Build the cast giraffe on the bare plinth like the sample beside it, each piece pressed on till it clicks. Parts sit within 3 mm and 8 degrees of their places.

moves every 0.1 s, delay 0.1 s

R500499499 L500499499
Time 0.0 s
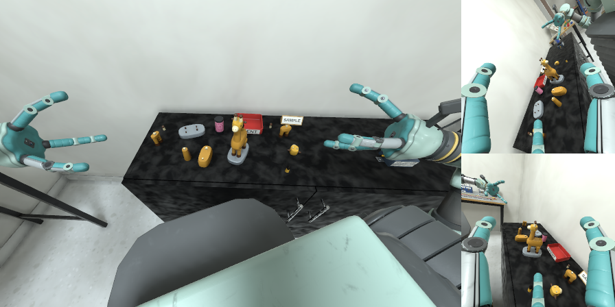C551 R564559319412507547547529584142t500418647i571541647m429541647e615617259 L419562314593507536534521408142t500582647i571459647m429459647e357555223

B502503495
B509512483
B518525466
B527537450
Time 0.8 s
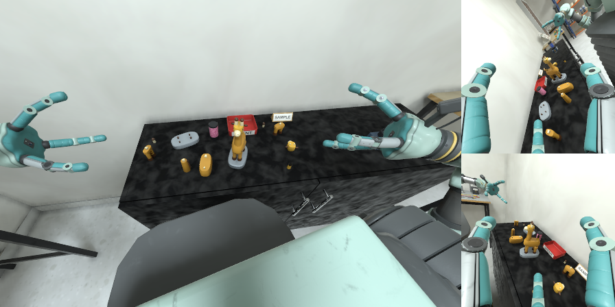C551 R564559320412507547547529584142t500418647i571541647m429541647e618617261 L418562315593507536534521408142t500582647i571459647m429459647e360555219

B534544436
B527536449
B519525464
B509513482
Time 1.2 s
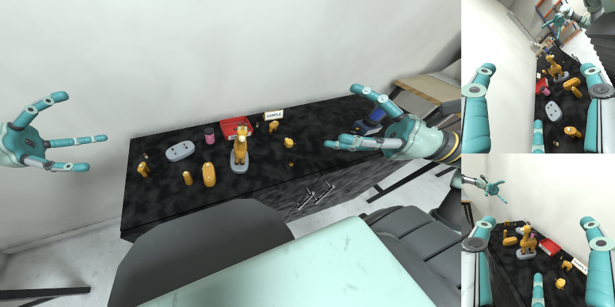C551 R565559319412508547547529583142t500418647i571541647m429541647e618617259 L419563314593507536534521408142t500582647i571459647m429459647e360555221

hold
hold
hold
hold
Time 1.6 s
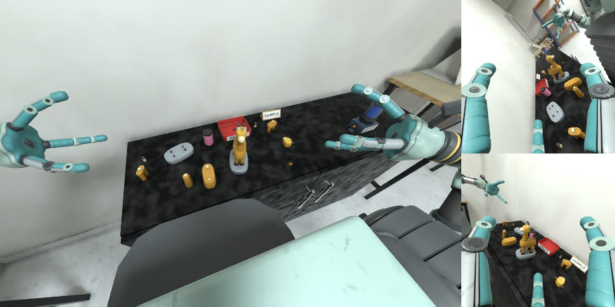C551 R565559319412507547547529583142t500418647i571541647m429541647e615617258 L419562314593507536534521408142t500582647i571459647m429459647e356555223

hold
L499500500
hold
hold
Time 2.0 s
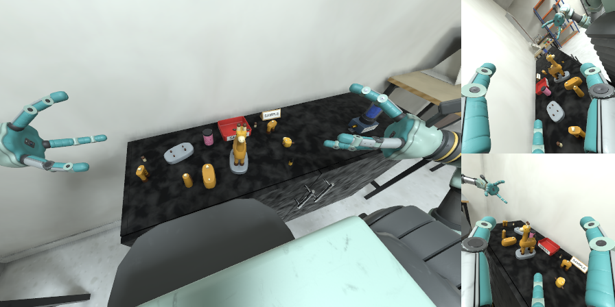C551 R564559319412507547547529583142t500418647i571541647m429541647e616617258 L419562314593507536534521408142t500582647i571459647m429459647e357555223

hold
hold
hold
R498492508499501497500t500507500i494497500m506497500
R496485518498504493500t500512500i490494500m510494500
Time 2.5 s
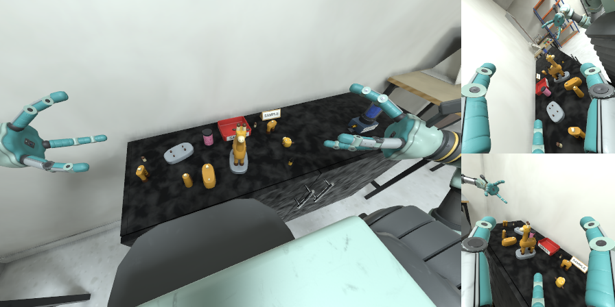C551 R564559319412507547547529583142t500418647i571541647m429541647e615617259 L419562314593507536534521408142t500582647i571459647m429459647e356555223

R492481532494509484500t500511500i490494500m510494500
R489482543491514476500t500509499i491495499m509495499
R487487549488519470500t500506500i491495500m509495500
R485491552486523468500t500505500i490495500m510495500
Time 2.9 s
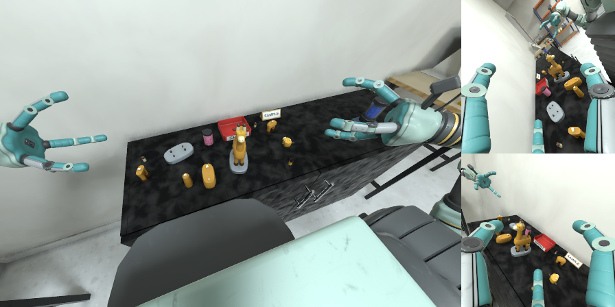C551 R563556327417520552555527579122t500431647i560534647m440534647e624605265 L419562314593507536534521408142t500582647i571459647m429459647e356555223

R484496554485528470500t500505500i490494500m510494500
R483501557485531474500t500507500i490494500m510494500
R482508564484533484500t500508500i490494500m510494500
R481516572482534494500t500508500i490494500m510494500
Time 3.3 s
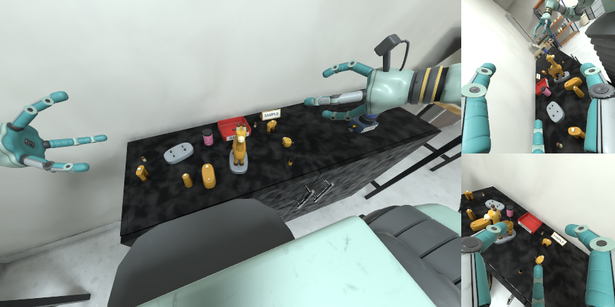C551 R559555343442552563579516559100t500438647i548528647m452528647e636572278 L419562314593507536534521408142t500582647i571459647m429459647e356555223

R482526577476534504500t500508500i490494500m510494500
R483534577468533510500t500508500i496497500m504497500e466410553
R485541570461531508500t500509500i496498500m504498500e452420560
R487544562456530503500t500510500i498499500m502499500e438430567
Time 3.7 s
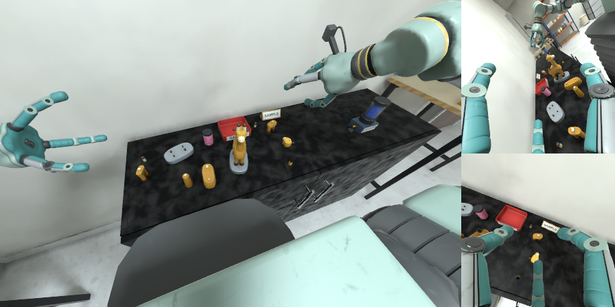C551 R554562365466568565594523525077t500448647i538522647m462522647e632541292 L419562314593507536534521408142t500582647i571459647m429459647e357555223

R488548552454527495500t500502500i494497499m506497499
R488552544454525490500t500510498i483490495m517490495
R488561536456522486500t500502500i498499500m502499500
R489568530461519484500t500512498i491495498m509495498
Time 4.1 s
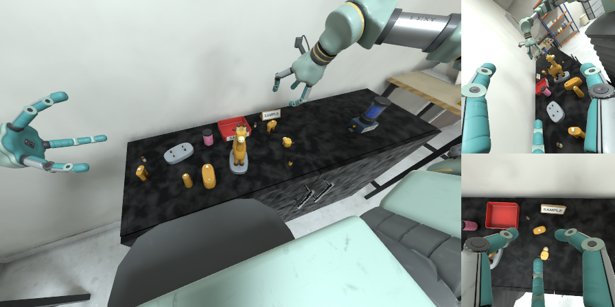C551 R551576382482592535596525485063t500455647i532518646m468518646e613521312 L419562314593507536534521408142t500582647i571459647m429459647e357555222

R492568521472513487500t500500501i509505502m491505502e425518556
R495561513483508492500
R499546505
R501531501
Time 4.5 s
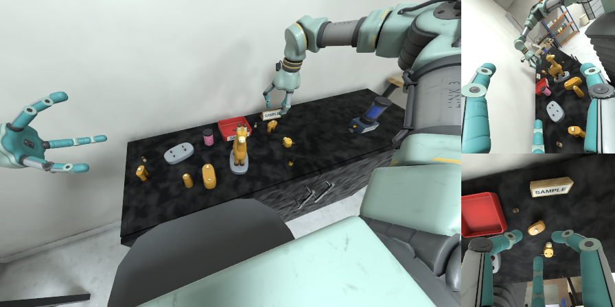C551 R549597388499600502593502464058t500461646i532518646m468518646e590522329 L419562314593507536534521408142t500582647i571459647m429459647e357555222

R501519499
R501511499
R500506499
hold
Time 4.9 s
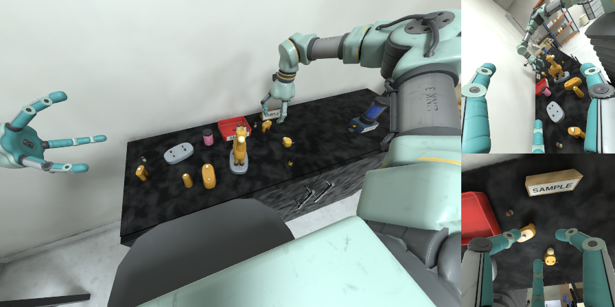C551 R549605389500600500593500463065t500460647i535520646m465520646e588526332 L419562314593507536534521408142t500582647i571459647m429459647e357555222

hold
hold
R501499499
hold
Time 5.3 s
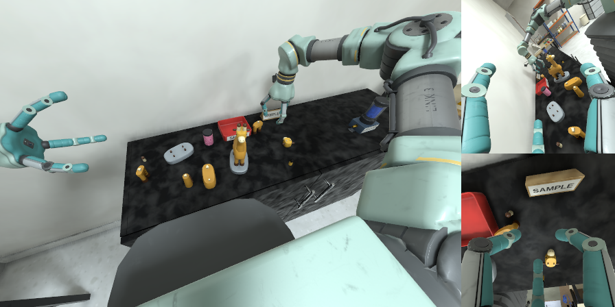C551 R549606389499600500593500463065t500460647i535520646m465520646e588527332 L419562314593507536534521408142t500582647i571459647m429459647e357555222

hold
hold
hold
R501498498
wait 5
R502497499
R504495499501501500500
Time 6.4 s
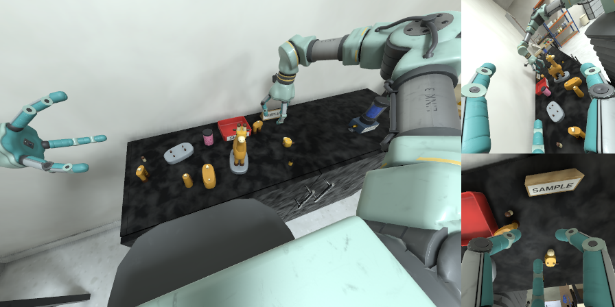C551 R549606389499600500593501463065t500460647i535520646m465520646e588527332 L419562314593507536534521408142t500582647i571459647m429459647e357555222

R506492500
R509490500502502500500
R512487500503502500500
R516484500504503500500
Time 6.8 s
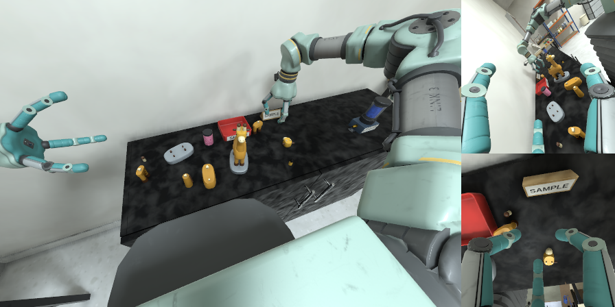C551 R551604389499600501592501462065t500460647i535520646m465520646e589526331 L419562314593507536534521408142t500582647i571459647m429459647e357555222

R519481500504504500500e510488490
R522478500505505501500e512485488
R524476499505505501500e513484486
R527474498506506501500e516484484
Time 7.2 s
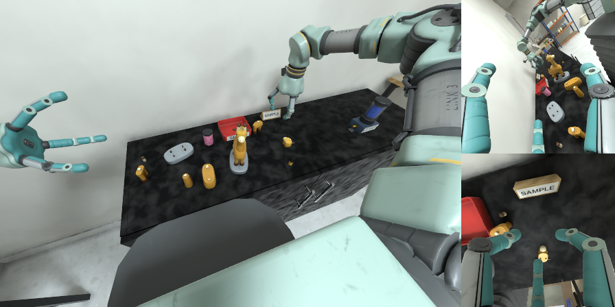C551 R556599389499600506591503458065t500460647i535520646m465520646e593523328 L419562314593507536534521408142t500582647i571459647m429459647e357555222

R529472497506506502500e519484481
R531472495506507503500e521485479
R532471494506508503500e523486477
R533472492506508504500e525487474
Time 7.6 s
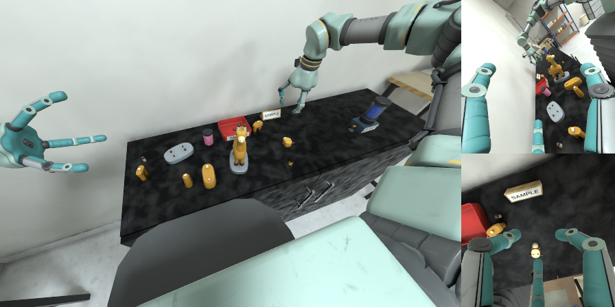C551 R565591389498599512588508453065t500460647i535520646m465520646e599518322 L419562314593507536534521408142t500582647i571459647m429459647e357555222

R533473490507509505500e526488472
R533474487507509506500e528491470
R532476485507509507500e529494468
R531478483506509508500e529497467
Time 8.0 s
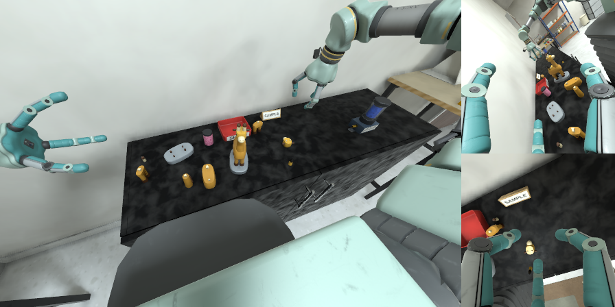C551 R574583387494598519583516446065t500460647i535520646m465520646e607514314 L419562314593507536534521408142t500582647i571459647m429459647e357555222

R528481482506509509500e529501467
R525485481506508510500e530505466
R522488480506508511500e530509466
R519492479505508512500e529513467
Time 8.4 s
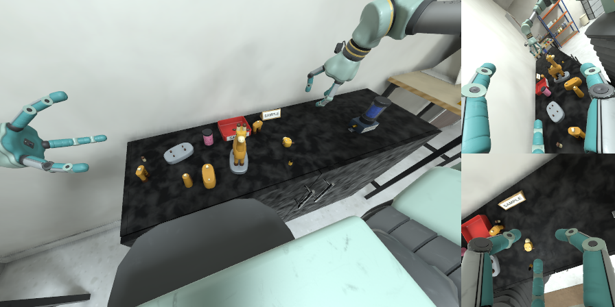C551 R582578382487596526576527440065t500460647i535520646m465520646e617514303 L419562314593507536534521408142t500582647i571459647m429459647e357555222

R517496479505509513500e528517468
R514501480504509513500e526521471
R512506482503510513500e524524473
R510511484502511512500e521526477
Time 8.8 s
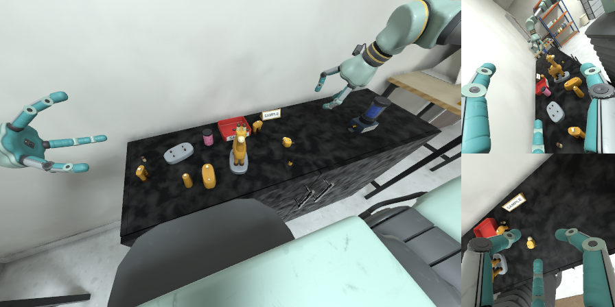C551 R587577377478592533566539436065t500460647i535520646m465520646e626519293 L419562314593507536534521408142t500582647i571459647m429459647e356555223

R508516485501513511500e519529480
R505520487501514511500e517533484
R501523489500514511500e515535487
R496525492500514511500e512537492
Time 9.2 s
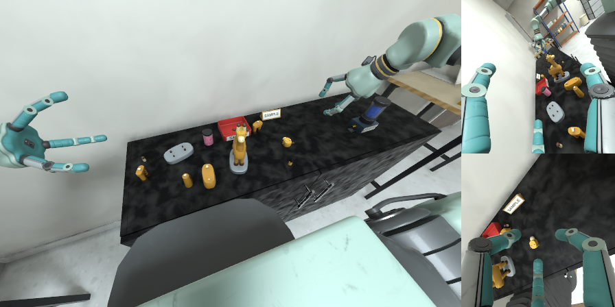C551 R589581373471588538552547429065t500460647i535520646m465520646e632527286 L419562314593507536534521408142t500582647i571459647m429459647e356555223

R491526494499513511500e509537497
R484525496499512510500e507538500
R477524498499510510500e503537507
R471522500499508510500e501537511
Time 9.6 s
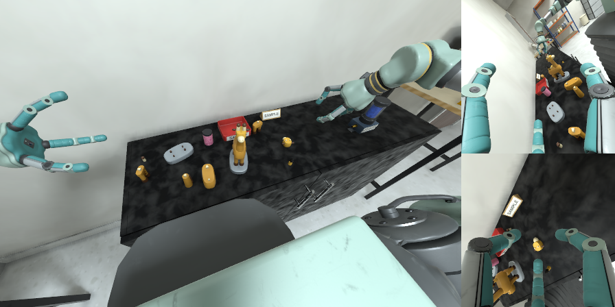C551 R587589371467585541536552422065t500460647i535520646m465520646e636537283 L419562314593507536534521408142t500582647i571459647m429459647e356555223

R465519502499507510500e499535515
R460515503500505509500
R456511504500504509500
R453507504501503508500
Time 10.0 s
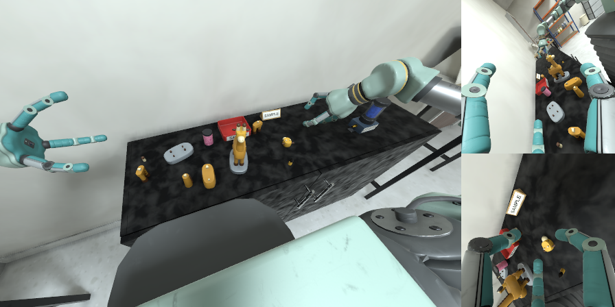C551 R576595372462582543525554420065t500460647i535520646m465520646e636547286 L419562314593507536534521408142t500582647i571459647m429459647e356555223

R451503504501502508500
R450500503501501507500
R450496502502500507500e486519527
R450493502502500506500e486502527 Le499500502
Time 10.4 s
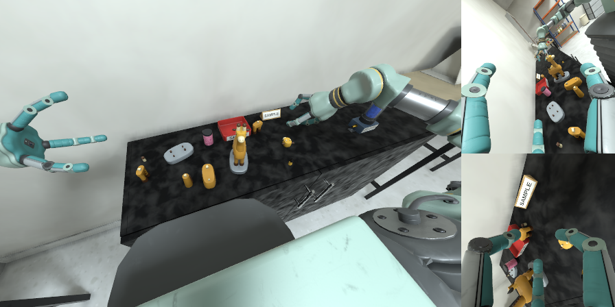C551 R562597374457578545519556420065t500460647i535520646m465520646e633555292 L419562314593507536534521408142t500582647i571459647m429459647e356555223

R452491501503499505500e486494527
R453488500503499504500e485491527
R454487499504498503500e484493527
R457486498504498503500e485492525
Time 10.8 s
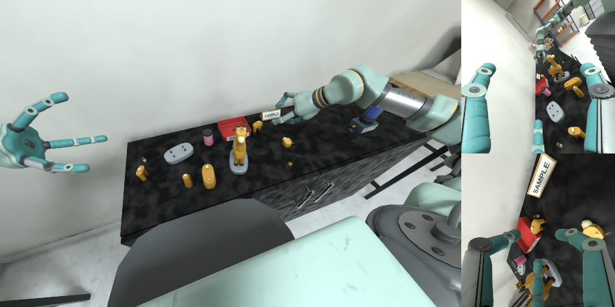C551 R548595375452575546516559421065t500460647i535520646m465520646e629556300 L419562314593507536534521408142t500582647i571459647m429459647e357555223

R461485497504498502500e485492523
R464485496504498502500e486490521
R468485496e486488520 Le499499502
R471485496503498501500e487486517
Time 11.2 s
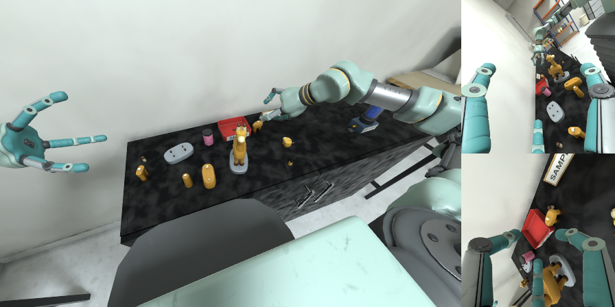C551 R536591374450572548517563424065t500460647i535520646m465520646e625554306 L419562314593507536534521408142t500582647i571459647m429459647e357555222

R474486496503499501500e487487516
R477486496504499501500e489487513
R480487495504499501500e490487511
R483489495e490486510
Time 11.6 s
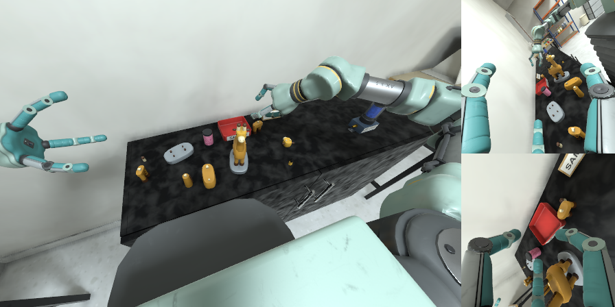C551 R528587373448570550517565426065t500460647i535520646m465520646e621550311 L419562314593507536534521408142t500582647i571459647m429459647e357554222

R485489496503499500500
R488491496
R490492497502499500500e493492507
R493494497e495493505
